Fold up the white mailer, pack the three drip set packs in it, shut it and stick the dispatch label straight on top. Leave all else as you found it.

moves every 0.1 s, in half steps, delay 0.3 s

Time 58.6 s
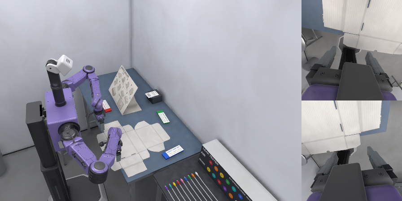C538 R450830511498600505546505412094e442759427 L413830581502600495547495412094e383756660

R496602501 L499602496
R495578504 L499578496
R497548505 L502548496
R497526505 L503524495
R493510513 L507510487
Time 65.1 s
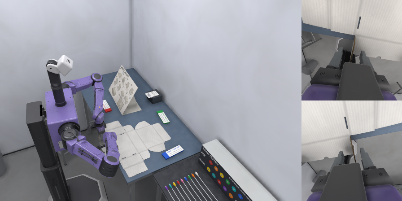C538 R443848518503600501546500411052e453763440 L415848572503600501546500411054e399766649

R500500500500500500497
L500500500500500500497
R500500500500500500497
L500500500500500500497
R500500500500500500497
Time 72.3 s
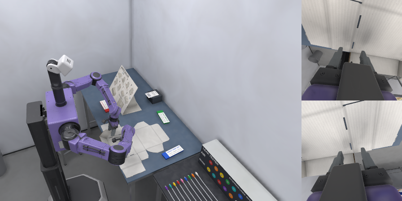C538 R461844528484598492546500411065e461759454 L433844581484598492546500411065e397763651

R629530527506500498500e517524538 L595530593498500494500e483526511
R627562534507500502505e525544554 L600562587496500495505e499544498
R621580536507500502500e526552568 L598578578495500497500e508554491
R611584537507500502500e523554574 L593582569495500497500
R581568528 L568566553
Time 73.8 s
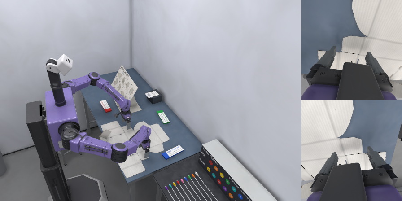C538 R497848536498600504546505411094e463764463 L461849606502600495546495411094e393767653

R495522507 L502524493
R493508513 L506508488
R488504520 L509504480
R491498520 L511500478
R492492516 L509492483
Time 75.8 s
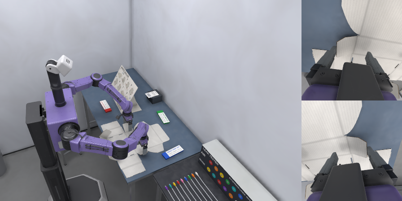C538 R494846541499600502545502411094e464763467 L464847600501600498545497411094e399766648

R515514470536500520500 L484512528462500482500
R520524461551500526500 L479522537449500474500
R518528465554500526500 L482526532445500472500e387552564
R509524485546500522500 L492524516456500477500
R499516506534502517500e483534472 L503516495468500482500
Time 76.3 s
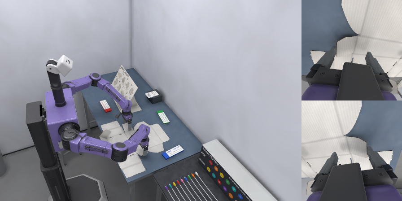C538 R495848539493599511545513411094e464764464 L463848602506599488545487412094e396767651

R491494520522502511500e493522491 L511494481480500488500
R488470527513502507500 L514472473487500493500
R483450534 L518450465
R476440547506500501497 L523440451496500498497
R471444556 L528442442
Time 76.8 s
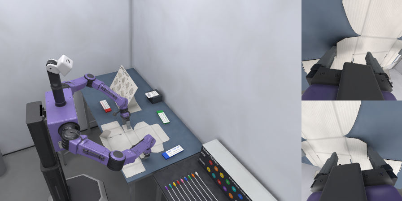C538 R496851538482592535541539418094e460771455 L463851603518592465541461418094e382774659

R469452561500500500497 L531452439499500498497e544484478
R471468559 L531468439e540496476
R471484556500500500497 L529484444500500500497
R473502552 L526502449
R473518550501500502497e508514532 L524518450500500500497
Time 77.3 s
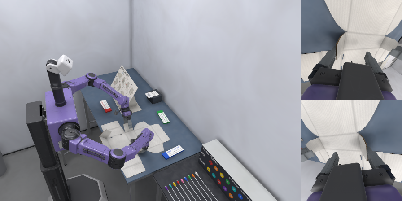C538 R492841547481591537541542419088e461768456 L467841595519591463541458419088e386771658

R477534542e505522529 L522534457
R480546536501500502497e504528530 L518544462499500498497
R487552528e502530529 L514554473
R489556522502500499497 L509558480500500500497
R493554513 L506554485
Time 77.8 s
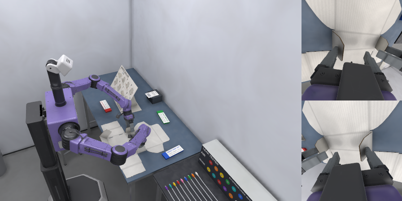C538 R487842556481591537541542419080e463768462 L472842585519591463541458419079e393772652

R495548509500500500497 L503548490500500500497
R498534504 L503532495
R500514497 L500514503
R511474478497500500500 L489476522501500502500e484488518
R522438454494500499500 L477438544504500505500e469466538
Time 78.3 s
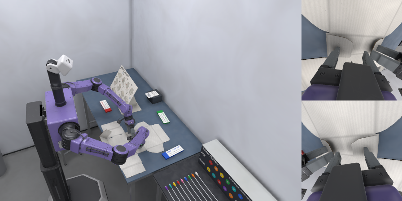C538 R485852560481591537541542419073e463773466 L473852582519591463541458419073e397777648

R534410424484500492500 L461410572515500509500e462440548
R536398404474500487500 L443396586526500513500e462422548
R526414379466500483500 L417414595534500517500e453422547
R516438362465500482500 L396438594536500520500e439436549
R500476352466500483500 L379476586532500518500
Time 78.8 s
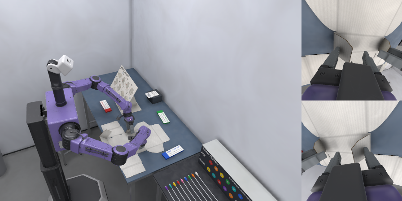C538 R488844553482592534541538417073e463770463 L471844588517592466541462417073e394774651

R484508349472500487509e456482407 L369508576527500514509
R470538353477500490500 L363536563523500513500
R463554358481500492512 L362554554519500511512
R459564362484498492500 L362564548516500510500
R461564370485498494500 L368564544515500509500
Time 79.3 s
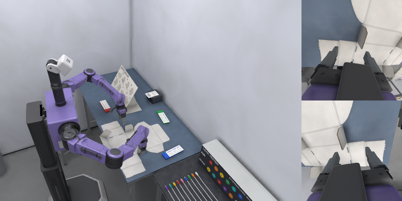C538 R490837528493599515544516412082e458759449 L451837604508599485544483412082e383763660

R468548402488500494500 L401548530
L440528517
R490512475 L473512508502500503500
hold
hold
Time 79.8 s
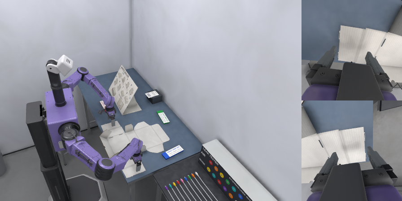C538 R483847505497600505545506411094e448761434 L428847612503600494545494411094e367764666

hold
R500526500 L503526498e508518497
R498550501e507518509 L506550495500502500500
R498566504 L508564494
R499560506 L509560495
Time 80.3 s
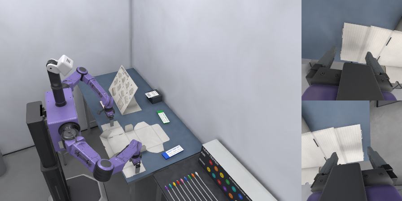C538 R482848503498600504545505411094e447761432 L426848613502600495545495411094e365764667

R499540506 L506540495
R497522505 L502522493
R490508513 L504508486
R488502520 L508504481
R489498519 L508498478
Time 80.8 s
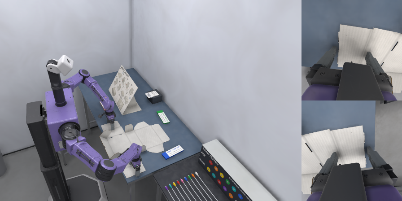C538 R482858503497600504545505411094e449765434 L428858612502600495544495411094e368768666

R494490515 L509492483
R496478511 L507480487
R493468513 L504468486
R490462516 L505462483
R489460519 L506460482
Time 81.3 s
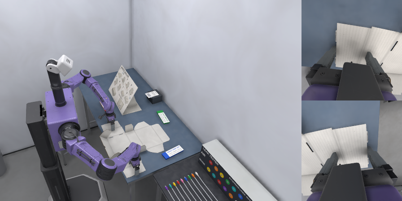C538 R481858505498600503545503411094e450765436 L428858611501600497545497411094e371769665

R488462520 L508460478
R487464523 L511462476
R486466527 L512464473
R484468528 L513466472
R484470531e501498502 L515470468
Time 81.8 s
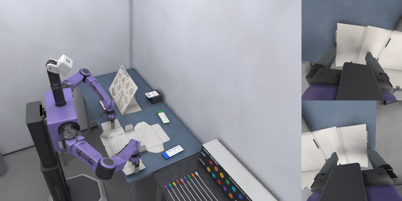C538 R481851506499600502545502411094e449762435 L429851610501600497545497411094e371766665

R482474532 L517472466e516494495
R482476535 L517476463e518500493
R482480535 L517478463
R486488527
R489496519 L509494480
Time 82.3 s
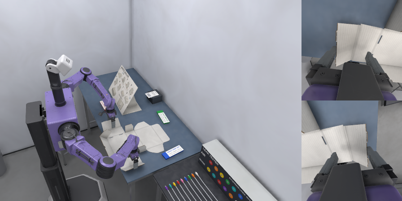C538 R479844510499600501544502410094e450761436 L431844606501600498545498411094e374763664

hold
hold
hold
L502506493
hold
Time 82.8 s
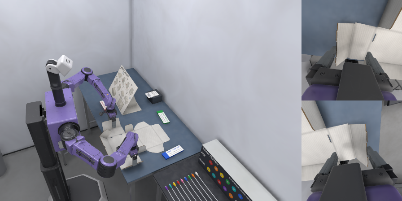C538 R477842513499600502545502410094e451760437 L432841603501600498545497411094e377762663

R498506501507500505500 L499508498493500498500
R511510478516500508500 L487510523484500492500
R523516451527500512500 L475516548473500486500
R530536438542500510500 L468538559468502472500
R527552440549498504500 L470554555469502461500
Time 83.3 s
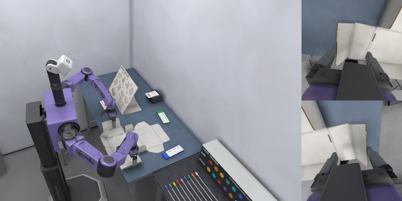C538 R477841513499600502545503411094e451760437 L432841603502600497545497411094e377762663

R513558464546498497500 L480558529476502460500
R499550493537498491500 L494548502484502467500
R493518513524500491500 L506516482491502476500
R489482524512500496500 L513482474496500488500
R483444537504500502500 L518446465496500498500
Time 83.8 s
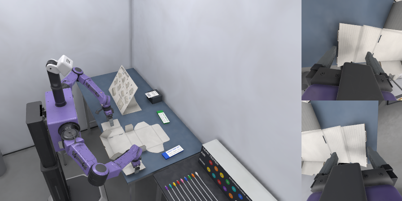C538 R481849504494596527545527415094e441763426 L427849611519596479541473413094e355766668

R476418550499500506500 L525418452497500505500e537486498
R464404570496500511500 L535404431495500509500
R459398586494500512496 L545396415494500512496
R455404597494498512500e549480545 L549402405493500513500
R452416600494498512483e556482555 L551414400493502513482
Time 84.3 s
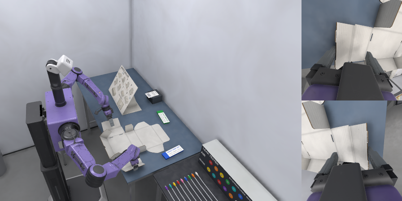C538 R478843510496594534545532417094e438763424 L430844606525594476539468414094e354766668

R452436597494498512500e559488561 L549436405492502512500
R456456589494500512484e554488564 L544456411493502511483
R463476573497500510500e543490558 L535478429
R474494551498500507490 L524494450497500505490
R494510512 L506510488
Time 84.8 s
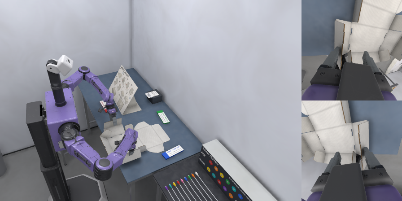C538 R470828527489595530543532416060e447759432 L439828589517595473541468415060e372761665

R511522476501500502492 L487520523498500501492
R521534455 L478534543
R523544451502500499492 L476544547499500498492e448526521
R519552459500500500500 L480552539
R515558470500500500495 L485558530500500500495
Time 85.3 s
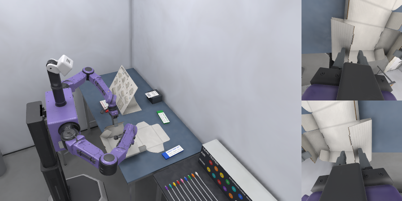C538 R468827532485595528542532415040e452758439 L442827583514595471542468415040e381760662

R509560483 L491558517
R505556491 L495556509
R503544498 L498544504
R502526499
R503496495497500500500 L498498507
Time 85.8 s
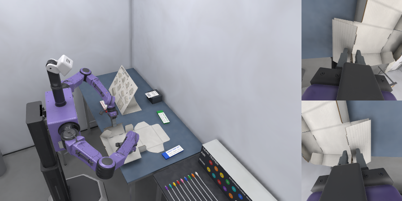C538 R471837526485595529542532415027e449760435 L439837590514595471542468415027e374764664

R508468484496500498500e490494487 L491470515504500502500
R516450469492500496500e485488481 L484450531508500504500
R522440454487500493504 L477440544513500507504
R526436446483500491500 L472436555517500509500
R530434448478500489500 L478434556520500512506e479464509
